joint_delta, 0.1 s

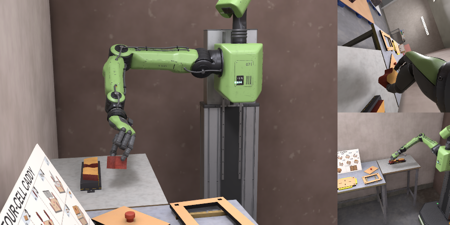R joints -31 99 92 3 58, 533 -519 100, 46 -33 -82, 79 57 22, 27, tips 15 18 124, 16 75 125, 6 44 63, -10 42 56. Torso joints 619. Base. Camera 1860 -495 474, -98 10 -17, 11 99 -1

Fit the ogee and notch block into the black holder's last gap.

R519469555346495485t501518497i502482496m500500500r500499500 B500500500
